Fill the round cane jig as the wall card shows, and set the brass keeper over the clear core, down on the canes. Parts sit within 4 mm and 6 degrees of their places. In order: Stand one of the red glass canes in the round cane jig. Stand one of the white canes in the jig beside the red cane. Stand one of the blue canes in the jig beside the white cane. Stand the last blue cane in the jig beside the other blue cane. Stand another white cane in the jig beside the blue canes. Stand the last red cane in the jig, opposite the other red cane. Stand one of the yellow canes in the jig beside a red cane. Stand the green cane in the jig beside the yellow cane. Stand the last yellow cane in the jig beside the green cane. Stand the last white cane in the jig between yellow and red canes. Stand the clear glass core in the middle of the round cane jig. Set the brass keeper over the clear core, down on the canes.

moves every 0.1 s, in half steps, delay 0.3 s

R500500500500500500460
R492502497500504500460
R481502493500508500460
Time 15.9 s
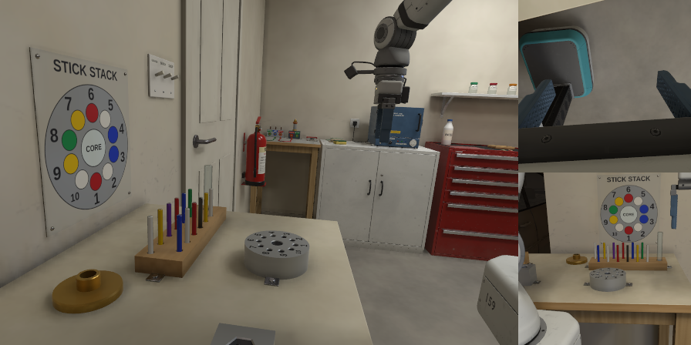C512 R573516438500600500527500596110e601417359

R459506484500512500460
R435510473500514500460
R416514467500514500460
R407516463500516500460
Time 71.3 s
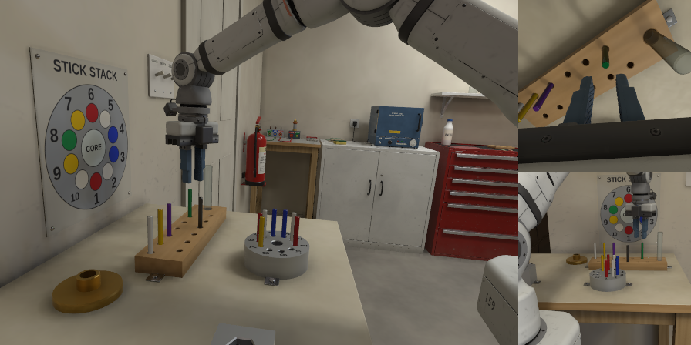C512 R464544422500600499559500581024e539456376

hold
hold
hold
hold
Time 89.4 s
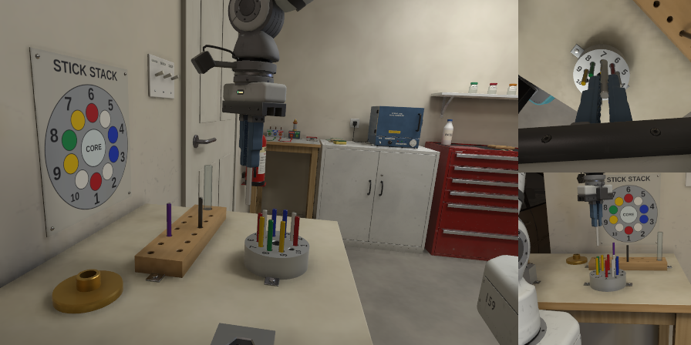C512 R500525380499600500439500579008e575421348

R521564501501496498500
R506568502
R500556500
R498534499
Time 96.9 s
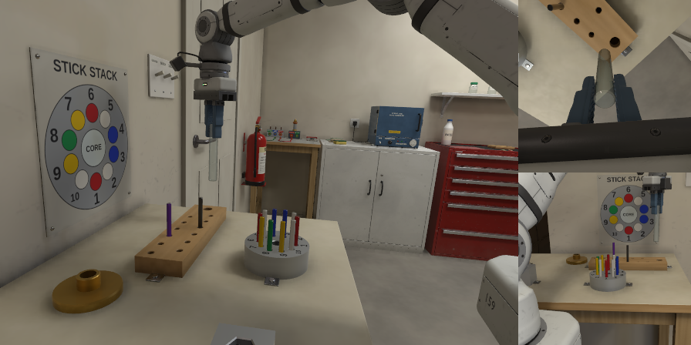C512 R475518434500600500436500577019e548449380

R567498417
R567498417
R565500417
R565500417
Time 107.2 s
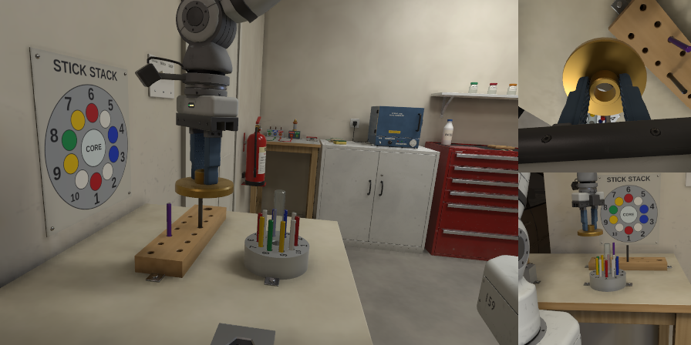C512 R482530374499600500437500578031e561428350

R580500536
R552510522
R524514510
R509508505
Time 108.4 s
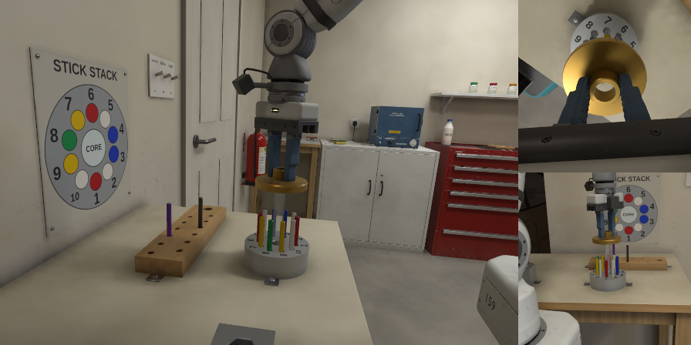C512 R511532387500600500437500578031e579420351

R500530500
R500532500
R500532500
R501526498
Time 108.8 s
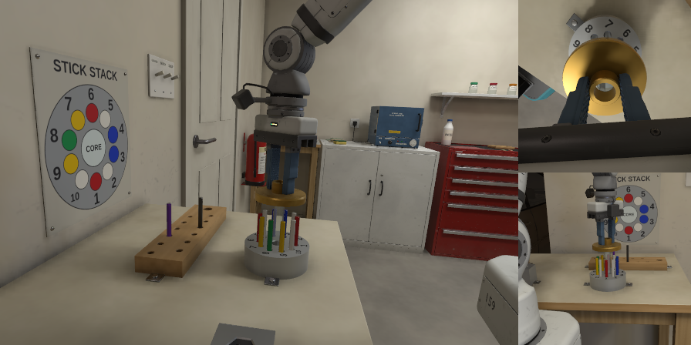C512 R511538387499600499437500578031e576421353

R501520498
R500512500
R502506501
hold
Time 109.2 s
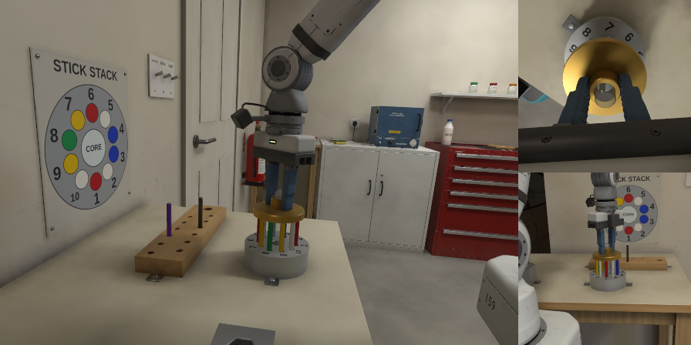C512 R511545387499600499437500578031e572423355

hold
hold
R500500500500500500539
hold
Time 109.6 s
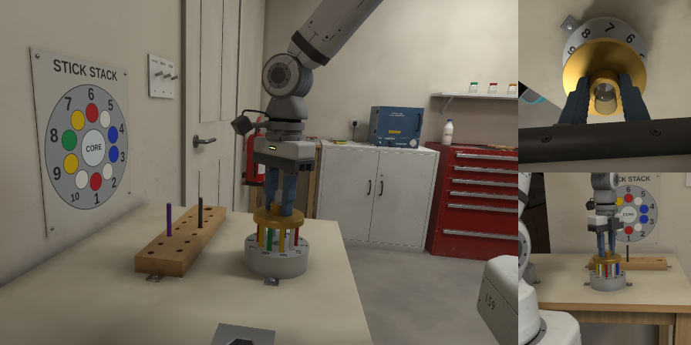C512 R511547387499600499437500578031e571424355

hold
hold
R500500500
hold
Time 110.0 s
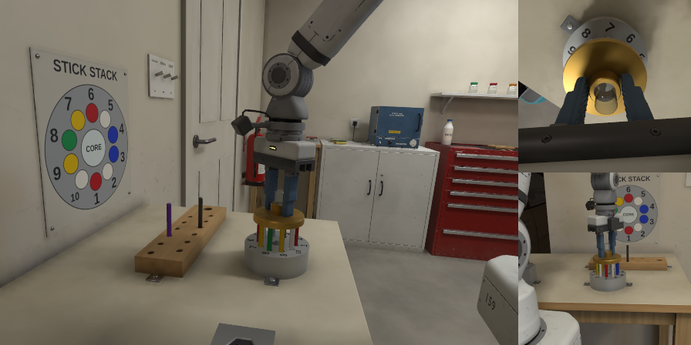C512 R511547387499600499437500578039e571424355

hold
R500500500
R500498500
R500488500
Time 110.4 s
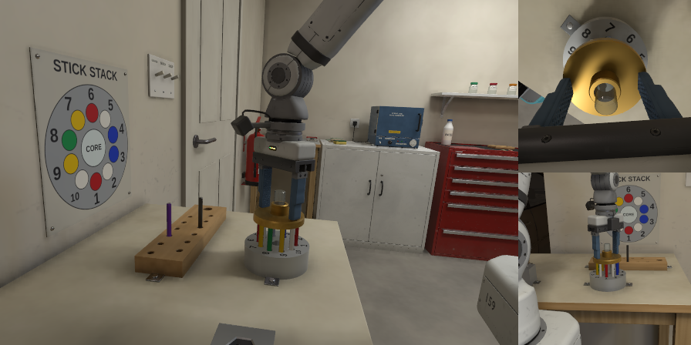C512 R511547387499600499437500578070e571424355

R500472500
R500448500
R502426501
R507420498
R512422496
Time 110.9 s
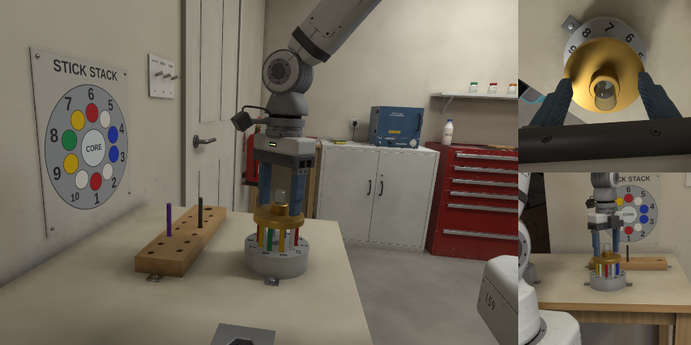C512 R511544387499600499437500578070e572423354

R524430487
R536440483
R536456483
R525474490
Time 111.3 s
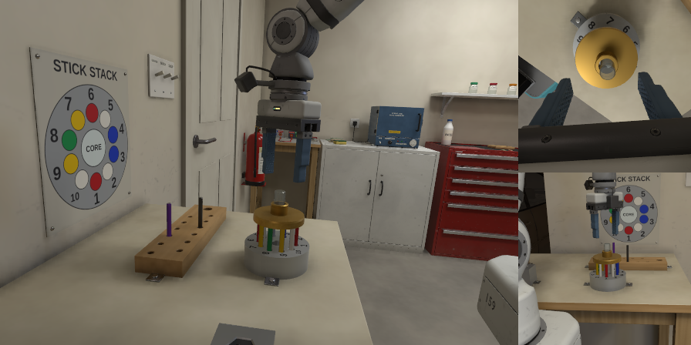C512 R512528386499600499437500578070e581419350

R510488495
hold
hold
hold
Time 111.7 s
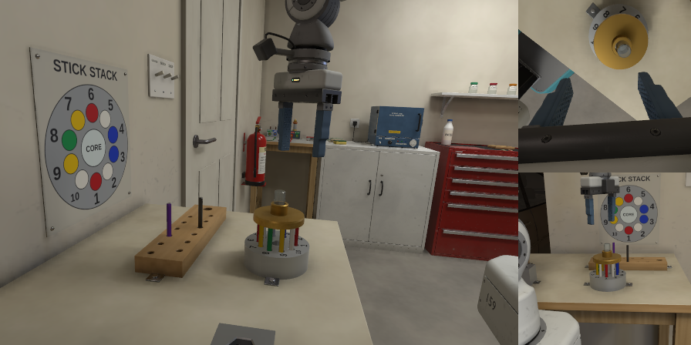C512 R518519383499600499437500578070e591416345

hold
hold
hold
hold
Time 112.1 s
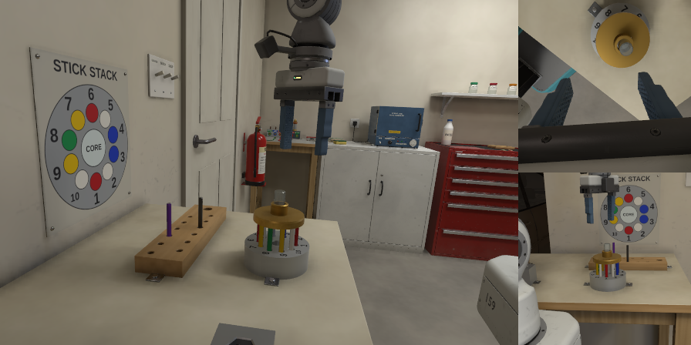C512 R519518383499600499437500578070e592415344

hold
hold
hold
hold
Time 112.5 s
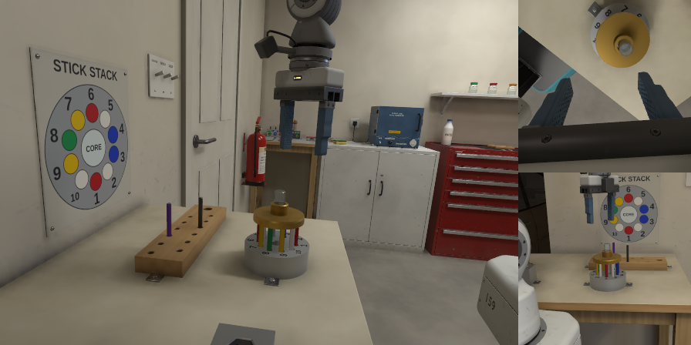C512 R519518383499600499437500578070e592415344

done
